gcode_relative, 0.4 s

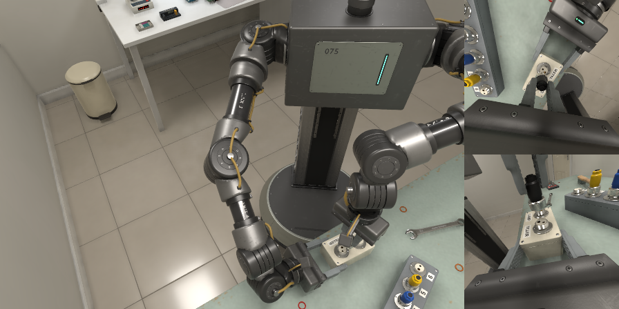R 543 -27 34, -52 81 -26, 84 54 0, 70. L 534 1 124, 0 1 -100, -68 -74 -1, 20. Base. Camera 911 -179 885, -62 -15 -77, -14 99 -8

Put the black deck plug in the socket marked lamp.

T1 G91 G1 X0.0 Y0.0 Z0.0 A0.0 B0.0 C0.0 S59.6
T2 G91 G1 X-9.0 Y13.3 Z0.0 A-0.2 B0.2 C-15.2 S12.8
